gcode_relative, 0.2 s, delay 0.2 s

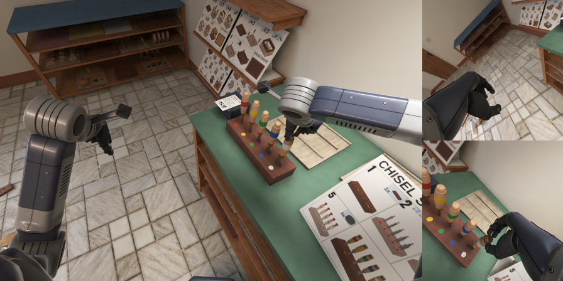R 541 -227 226, 1 1 -100, 70 -71 1, 20, tips 15 29 125, 24 63 126, 6 64 125, -10 40 64, -21 39 58. L 460 309 243, 0 0 -100, -91 -42 0, 17, tips 15 -25 125, 15 -69 126, 6 -43 74, -10 -41 66, -21 -39 59. Base. Camera 111 3 688, 65 3 -76, 4 -100 0

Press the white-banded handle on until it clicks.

T1 G91 G1 X-0.8 Y0.6 Z0.5 A0.0 B0.0 C0.0 S7.3
T1 M100 (thumb) 0.5 4.1 -0.5
T1 M100 (index) 0.6 -1.2 0.6
T1 M100 (middle) -0.3 -3.1 -0.6
